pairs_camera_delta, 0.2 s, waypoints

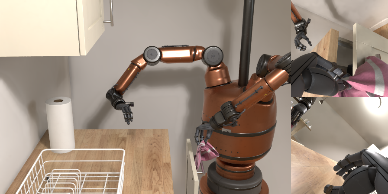R -80 119 1863, 26 90 -36, 26 -42 -87, 30, tips 13 18 104, 18 60 106, 3 61 105, -11 61 103. L 254 211 1704, -22 96 19, 69 29 -67, 0, tips 13 -32 105, 21 -43 106, 3 -45 105, -11 -39 103. Camera 1694, -1 -94 -33

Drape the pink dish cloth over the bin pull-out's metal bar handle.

R: position x=+0 y=-1 z=+0 thumb thumb_x=+0 thumb_y=+0 thumb_z=+1 index index_x=+0 index_y=+0 index_z=+0 middle middle_x=+0 middle_y=+0 middle_z=+0 ring ring_x=+0 ring_y=+0 ring_z=+0 | L: position x=+1 y=+21 z=-1 rotation rx=+3.4 ry=-6.8 rz=-1.1 thumb thumb_x=+1 thumb_y=-19 thumb_z=-8 index index_x=-4 index_y=+11 index_z=-5 middle middle_x=+0 middle_y=+5 middle_z=-3 ring ring_x=+0 ring_y=-1 ring_z=+0
